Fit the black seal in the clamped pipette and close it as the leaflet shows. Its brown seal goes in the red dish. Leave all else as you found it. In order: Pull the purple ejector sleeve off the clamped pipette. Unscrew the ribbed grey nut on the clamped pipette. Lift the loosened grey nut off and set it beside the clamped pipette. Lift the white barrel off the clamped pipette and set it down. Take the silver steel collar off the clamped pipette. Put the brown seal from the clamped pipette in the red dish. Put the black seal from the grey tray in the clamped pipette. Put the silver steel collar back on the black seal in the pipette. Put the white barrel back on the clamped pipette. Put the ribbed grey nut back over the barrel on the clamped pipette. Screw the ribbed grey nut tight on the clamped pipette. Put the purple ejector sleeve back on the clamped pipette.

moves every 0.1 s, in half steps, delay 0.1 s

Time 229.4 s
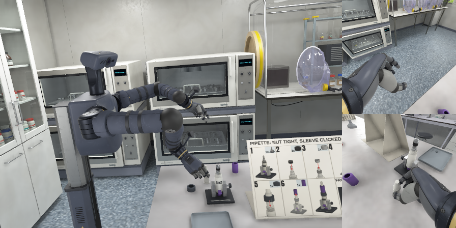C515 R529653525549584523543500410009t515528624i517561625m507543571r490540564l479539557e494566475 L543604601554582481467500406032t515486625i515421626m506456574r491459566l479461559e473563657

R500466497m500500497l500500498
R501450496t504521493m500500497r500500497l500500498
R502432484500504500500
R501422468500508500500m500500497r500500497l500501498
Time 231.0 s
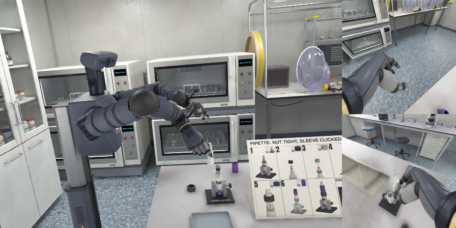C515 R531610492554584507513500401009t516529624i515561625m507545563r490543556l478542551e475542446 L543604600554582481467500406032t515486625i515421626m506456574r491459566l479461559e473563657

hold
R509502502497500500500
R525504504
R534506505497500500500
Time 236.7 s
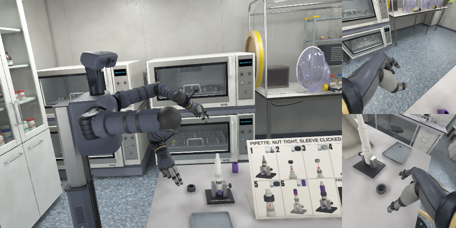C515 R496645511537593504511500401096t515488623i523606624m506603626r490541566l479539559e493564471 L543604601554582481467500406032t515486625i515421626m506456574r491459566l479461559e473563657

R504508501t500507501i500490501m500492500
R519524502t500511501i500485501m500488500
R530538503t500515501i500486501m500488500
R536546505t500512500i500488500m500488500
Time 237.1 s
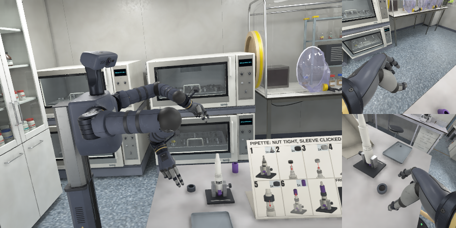C515 R498649512537593504511500401083t515497624i523593625m506596625r490541566l479539559e493566471 L543604601554582481467500406032t515486625i515421626m506456574r491459566l479461559e473563657

R536544505t500512500i500490500m500488500
R533534503t500506500i500496500m500495500
R529524502t500505500i500497500m500495500
R528516503t500504500i500498500m500498500
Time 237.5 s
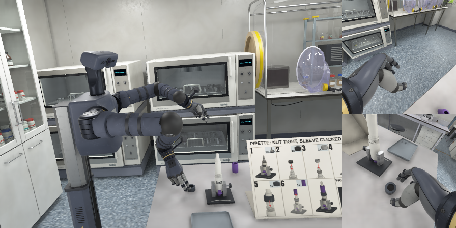C515 R506657512537593503511499401060t515509624i523584626m506585625r490541566l479539559e494571473 L543604601554582481467500406032t515486625i515421626m506456574r491459566l479461559e473563657

R522510504t500501500i500498500
Rt500506500i500497500m500497500
R501500498t499500500i501500500m500499500
Rt500499500i500501500
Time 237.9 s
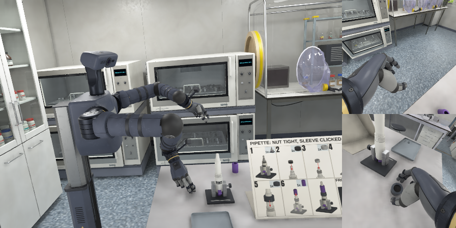C515 R510659513537593504511499401054t515512624i523581626m506582625r490541566l479539559e494571474 L543604601554582481467500406032t515486625i515421626m506456574r491459566l479461559e473563657

Ri500501500
Rt500504500i500495500m500495500
Ri500495500
Rt500505500i500495500m500495500
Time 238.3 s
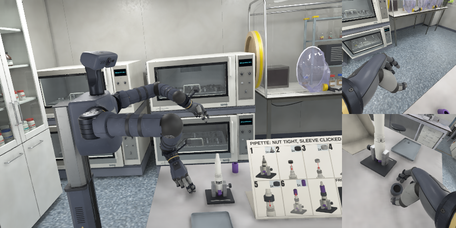C515 R510659513537593504511500401050t515514625i524579626m506579625r490541566l479539559e494571473 L543604601554582481467500406032t515486625i515421626m506456574r491459566l479461559e473563657

Rt500504500i500495500m500495500
Rt500504500i500495500m500495500
Rt500504500i500494500m500495500
Rt500504500i500494500m500495500
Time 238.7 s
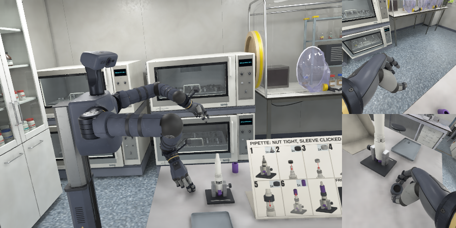C515 R510659513537593504511500401038t515519625i524573626m506573625r490541566l479539559e494571473 L543604601554582481467500406032t515486625i515421626m506456574r491459566l479461559e473563657

Rt500504500i500494500m500495500
R500494500t500503499i500498499m500499499
R500484500t501511497i499496498m500496498r500500499l500500499
R500468500t502519496i499493498m500493497r500500497l500500497
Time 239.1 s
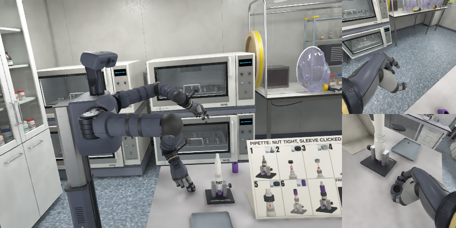C515 R510658513537593504511500401035t515520625i524569625m506570625r490541566l479539559e494570473 L543604601554582481467500406032t515486625i515421626m506456574r491459566l479461559e473563657

R500450500t502521495i499490498m500491497
R502432497r500500497l501500497
R506418492500496500500i498489498m499490497r500500497l501501498
R510408490500492500500l501501498
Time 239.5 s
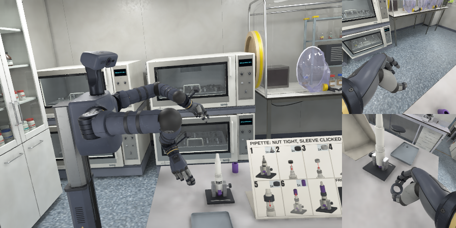C515 R510646512537593504512500401032t515522624i524569625m507570625r490541562l479539556e492560468 L543604601554582481467500406032t515486625i515421626m506456574r491459566l479461559e473563657

R510404490500492500500r500500497l500500498e475430466
R510404487500492500500e470432467
R512404487500492500500r500501497l500500498
R516408482500490500500
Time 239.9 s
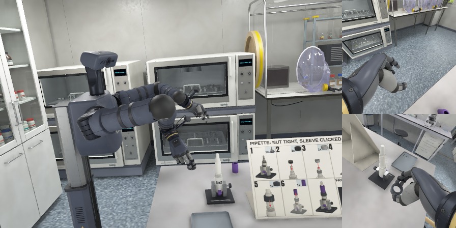C515 R512625510537593507518500402032t515522624i524569626m505569625r491540559l479540554e485546460 L543604601554582481467500406032t515486625i515421626m506456574r491459566l479461559e473563657

R523412477500486500500
R529426469500480500500t501519495i499489497r499501498l500501499
R536448462498474499500
R540470457498468499500
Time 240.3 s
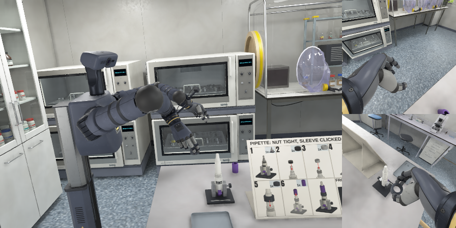C515 R517608505536593511528500404032t515522624i524569626m505569625r490542557l479540552e477540451 L543604601554582481467500406032t515486625i515421626m506456574r491459566l479461559e473563657

R542488454500466500500r500501499l500501499
R545498454500466500500
R545500454500468497500
R541500456500472497500e457520455
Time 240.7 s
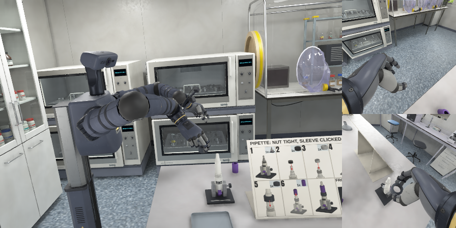C515 R526604496532593519551500414032t515522624i524569625m505569625r490543556l478542551e466543437 L543604601554582481467500406032t515486625i515421626m506456574r491459566l479461559e473563657

R534500465500476500500
R521500479500484500500
R509500492
hold
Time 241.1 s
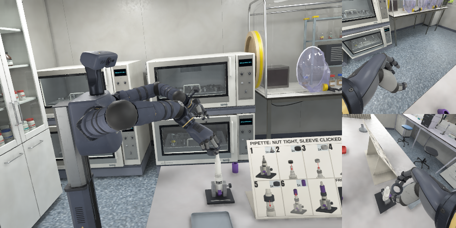C515 R533604488528593524566500425032t515522624i524569625m505569625r490543556l478542551e459547429 L543604600554582481467500406032t515486625i515421626m506456574r491459566l479461559e473563657

hold
hold
R513502512499500502500
R525504524498500503500
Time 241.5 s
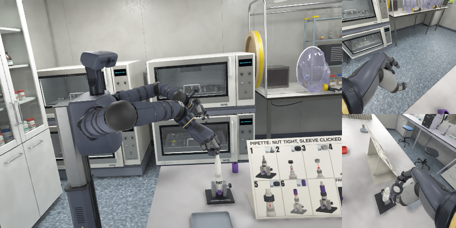C515 R534604488528593524566500425032t515522624i524569625m505569625r490543556l478542551e459547429 L543604601554582481467500406032t515486625i515421626m506456574r491459566l479461559e473563657

R528510526496500505500
R524518521496500505500
R513530512
R503542502
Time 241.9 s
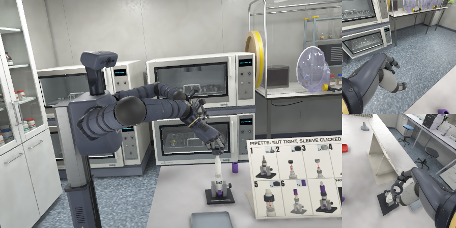C515 R539608493525594522566500425032t515522624i524569625m505569625r490543556l478542551e467546436 L543604601554582481467500406032t515486625i515421626m506456574r491459566l479461559e473563657

R498546499
R498544499
R500534500
R499526502
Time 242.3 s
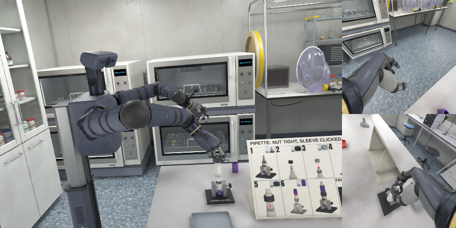C515 R539616493525594522566500425032t515522624i524569625m505569625r490543556l478542551e469549436 L543604600554582481467500406032t515486625i515421626m506456574r491459566l479461559e473563657

R499528502e506504505
R500534500
R500538500
R500542500
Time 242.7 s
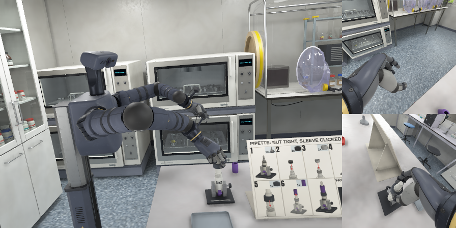C515 R539624493525594522566500425032t515522624i524569625m505569625r490543556l478542551e471552438 L543604601554582481467500406032t515486625i515421626m506456574r491459566l479461559e473563657

R500534500
R500522500
R498510499
hold
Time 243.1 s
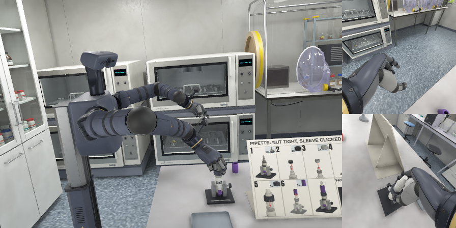C515 R540631493525594522566500425032t515522624i524569625m505569625r490543556l478542551e472555438 L543604601554582481467500406032t515486625i515421626m506456574r491459566l479461559e473563657

hold
Rt501519496i498490497m501492498
Rt501517496m501493498
R500500500502502501500t501516497i498491498m501494498
R499500502502520501500t501514497i498492498
R498500503500542500500m500495498
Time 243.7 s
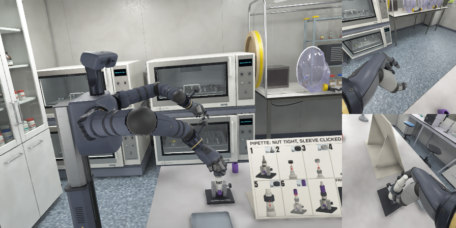C515 R539631493525594522565501424032t515522624i524569625m506569625r490543556l478542551e472555438 L543604601554582481467500406032t515486625i515421626m506456574r491459566l479461559e473563657

R496500505500568500500t502513497
R498500506500588500500t502513498i499493498m500495499e558502579
R498500506499596502500t502515497i499492498m500494499
R500500507499598502500t502517497i499491498
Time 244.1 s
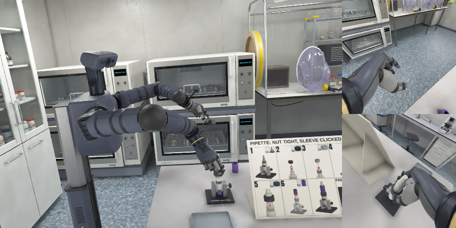C515 R539631493533594505514501401033t514521624i523569625m506570625r490543556l478542551e485556455 L543604601554582481467500406032t515486625i515421626m506456574r491459566l479461559e473563657

R500502507502598501500m500493498e541522579
R501502506502596501500t503516497e532510577
R501502506500596500500t503514497i498492498m500494498e526502578
R504500505500596500500t503512498m500495499
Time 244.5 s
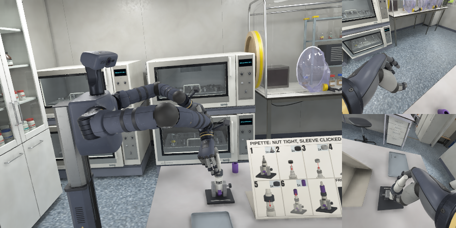C515 R539631494527594482443501418032t514522624i524569625m507569625r490543556l478542551e492559472 L543604601554582481467500406032t515486625i515421626m506456574r491459566l479461559e473563657

R505500504500596500500t502511498i499493498m500496499
R505502504500594500500
R504502501500576500500t502510498i499493499
R504500501501554498500e503514522
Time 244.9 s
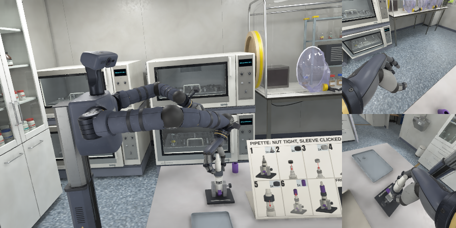C515 R539631494510594468405500469033t515521624i524569625m507570625r490543556l478542551e495565480 L543604601554582481467500406032t515486625i515421626m506456574r491459566l479461559e473563657

R502500501501528498500t501512498
Rt501512498
Rt501511498
Rt501510498i499494498m500497499
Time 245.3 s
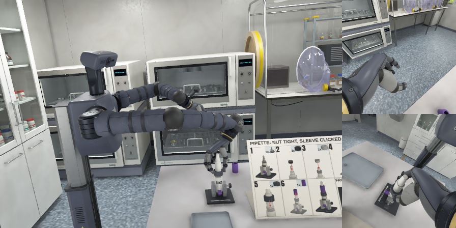C515 R539631494502594467400500494033t515521624i524569626m507569625r490543556l478542551e496568484 L543604601554582481467500406032t515486625i515421626m506456574r491459566l479461559e473563657

R500500500497498500500t501508499i499495499
R500504500484490498500t500503500i500498500m500499500
R499508502471478495500t500499500i500501500m500501500
R497506500478456496500t500498500i500502500m500502500e500474510
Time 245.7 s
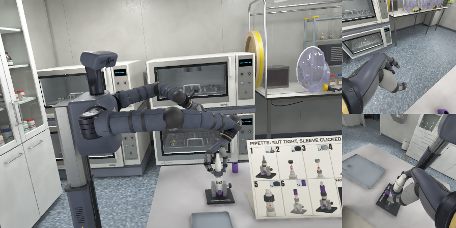C515 R539631494505592460401500488034t516520625i524570626m506570625r490543556l478542551e496568485 L543604601554582481467500406032t515486625i515421626m506456574r491459566l479461559e473563657

R497504498491436498500t500497500i500504500m500503500
R495498494498416499500t500496500i500504500m500504500
R493498492500402500500t500496500i500507500m500507500r500500503l500498504
R493498492500396500500m500506500r500499504l500499503
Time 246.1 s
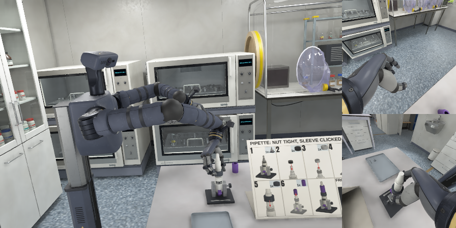C515 R540632494533588466428500431044t515516625i524575626m506575625r490543556l478541552e494556479 L543604601554582481467500406032t515486625i515421626m506456574r491459566l479461559e473563657

R494498495500396500500m500503500r500498507l501498506
R495500494500396500500i500501500r500499504l500500503e464476408
R497502490500396500500r500501504l500500503e455510383
R500502490500396500500r500500502l500500502e440530367
